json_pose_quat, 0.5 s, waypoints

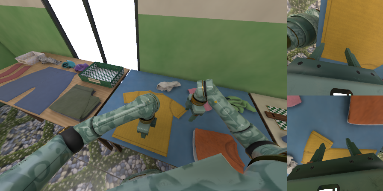R 358 -354 875, -2 1 -100, -96 29 2, 67. L 328 -77 893, -1 1 -100, 87 -50 -1, 67. Base. Head -14 49. Camera 140 -19 1378, 64 -16 -75, -25 -97 0
{"right": {"position": [0.358, -0.354, 0.875], "rotation": [0.007, 0.596, -0.803, -0.008], "gripper": 0.067}, "left": {"position": [0.328, -0.077, 0.893], "rotation": [0.007, -0.866, -0.500, 0.001], "gripper": 0.067}, "base": [0.000, 0.000, 0.000], "head": [-0.248, 0.849]}

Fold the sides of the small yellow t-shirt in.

{"right": {"position": [0.374, -0.361, 0.871], "rotation": [0.006, 0.695, -0.719, -0.006], "gripper": 0.060}, "left": {"position": [0.318, -0.092, 0.883], "rotation": [0.007, -0.942, -0.337, 0.002], "gripper": 0.060}, "head": [-0.250, 0.850]}
